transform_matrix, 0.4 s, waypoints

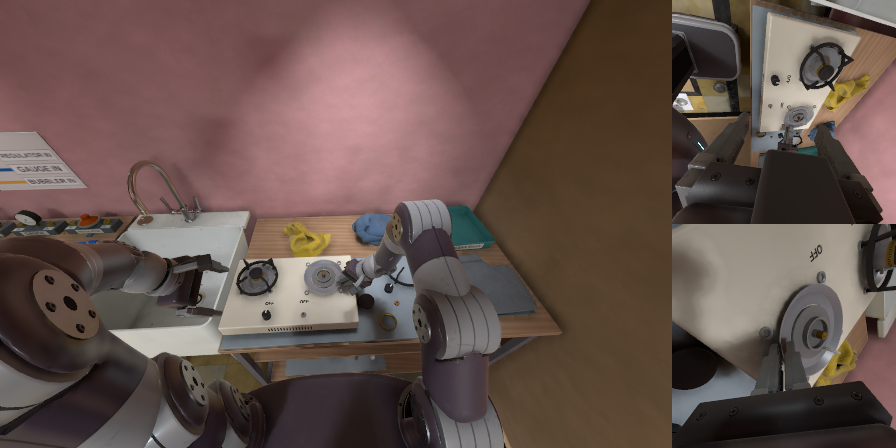R 473 -51 103, 25 53 -81, 34 74 59, 10. L 319 267 331, 30 -32 -90, 95 3 30, 94. Base. Camera 24 -4 823, 72 -4 -69, -5 -100 0
right matrix: -0.908 0.338 0.249 0.473 0.420 0.736 0.530 -0.051 -0.004 0.586 -0.810 0.103; gripper: 0.010
left matrix: 0.069 0.953 0.296 0.319 0.948 0.029 -0.316 0.267 -0.310 0.303 -0.901 0.331; gripper: 0.094
base: 0.000 0.000 0.000

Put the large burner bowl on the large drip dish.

right matrix: -0.888 0.390 0.243 0.474 0.459 0.718 0.524 -0.063 0.030 0.577 -0.816 0.124; gripper: 0.019
left matrix: 0.069 0.953 0.296 0.319 0.948 0.029 -0.316 0.267 -0.309 0.303 -0.902 0.331
